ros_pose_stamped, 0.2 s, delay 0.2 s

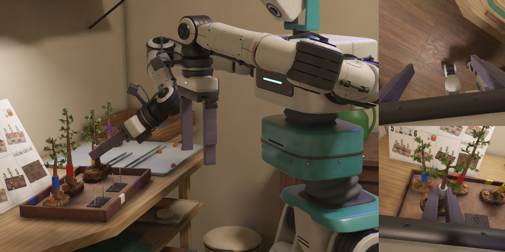R 556 -232 150, 70 -44 -57, -53 -85 0, 13. L 408 165 231, 0 0 -100, 0 -100 0, 128. Base. Camera 853 1406 559, -32 -93 -20, -94 33 -2
right_pose: {position: {x: 0.5556, y: -0.2316, z: 0.1502}, orientation: {x: 0.851, y: -0.245, z: 0.447, w: 0.129}}
right_gripper: {position: 0.0128}
left_pose: {position: {x: 0.4078, y: 0.1654, z: 0.2312}, orientation: {x: 1.000, y: 0.001, z: 0.001, w: 0.000}}
left_gripper: {position: 0.1280}
base: {forward: 0.0000, left: 0.0000, turn_left: 0.000}

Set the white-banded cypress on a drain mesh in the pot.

right_pose: {position: {x: 0.5557, y: -0.2317, z: 0.1170}, orientation: {x: 0.851, y: -0.241, z: 0.448, w: 0.128}}
right_gripper: {position: 0.0079}
left_pose: {position: {x: 0.4078, y: 0.1654, z: 0.2315}, orientation: {x: 1.000, y: 0.001, z: 0.001, w: 0.000}}
